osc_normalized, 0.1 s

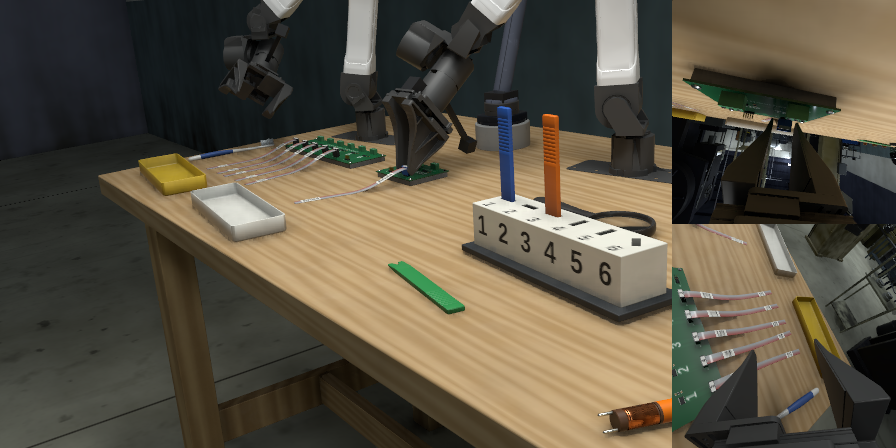R 295 -366 119, 71 44 -55, 70 -38 60, 75. L 278 29 25, 76 -12 -64, 15 99 0, 27. Camera 1161 946 334, -59 -75 -30, -76 64 -10

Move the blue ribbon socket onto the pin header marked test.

[0.000, 0.000, 0.000, 0.000, 0.000, 0.000, -1.00, -0.002, 0.002, -0.002, 0.002, 0.004, -0.001, 0.08]
